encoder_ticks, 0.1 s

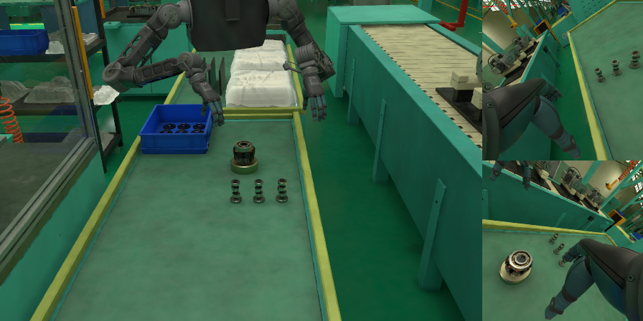R joints 9 50 -31 138 31 -76 30, 401 -160 237, 1 -1 -100, 91 42 0, 96, tips 15 -13 123, 21 101 126, 4 106 126, -13 107 122. L joints 8 33 -20 129 16 -89 35, 469 208 235, 0 0 -100, -100 0 0, 96, tips 15 12 123, 21 -106 124, 4 -106 125, -13 -107 122. Torso joints 431. Base. Camera 1931 -440 874, -86 22 -47, 26 97 -3
2155,2612,1701,3620,2404,1180,2389,96,15,-13,123,21,101,126,4,106,126,-13,107,122,2140,2422,1817,3514,2232,1037,2441,96,15,12,123,21,-106,124,4,-106,125,-13,-107,122,431,0,0,2048

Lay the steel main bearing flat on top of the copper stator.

done
